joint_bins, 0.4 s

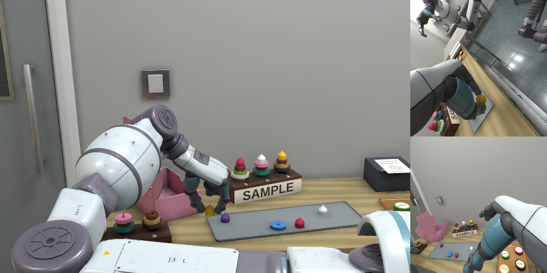R joints 93 33 -17 130 67 -81 69, 633 -31 310, 7 78 -62, 94 15 29, 119, tips 21 -14 152, 30 130 154, 6 130 155. L joints 116 91 -66 105 127 -78 -83, 596 495 115, 31 -2 -95, 4 100 -1, 10, tips 22 -36 153, 24 -77 155, 9 -55 85. Torso joints 277. Base. Camera -534 402 660, 95 9 -31, 8 -100 -2

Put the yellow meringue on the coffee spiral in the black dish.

128 128 128 128 128 128 128 255 128 128 128 128 128 128 128 128 128 123 115 136 73 129 96 89 0 128 128 128 128 128 128 128 128 128 128 128 128 128
